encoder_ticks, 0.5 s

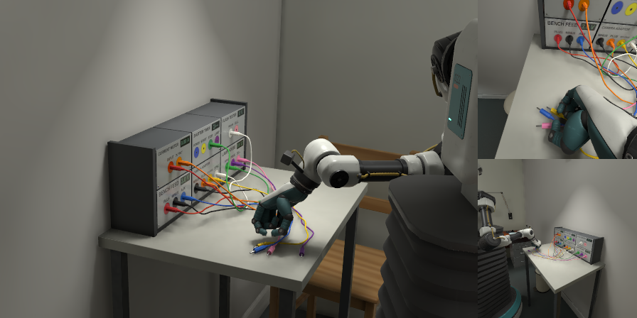R joints -24 35 122 21 -61 72, 355 -318 29, 14 48 -87, 75 -62 -22, 6, tips 17 32 106, 18 62 108, 7 44 74, -10 41 66, -21 39 59. Torso joints 439. Base. Camera 393 963 621, 3 -95 -30, -100 -4 2
1780,2446,3438,2282,1352,2866,6,17,32,106,18,62,108,7,44,74,-10,41,66,-21,39,59,439,0,0,2048

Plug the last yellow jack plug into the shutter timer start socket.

1785,2447,3435,2288,1352,2861,6,18,31,107,18,62,108,7,44,73,-10,40,65,-21,39,59,439,0,0,2048
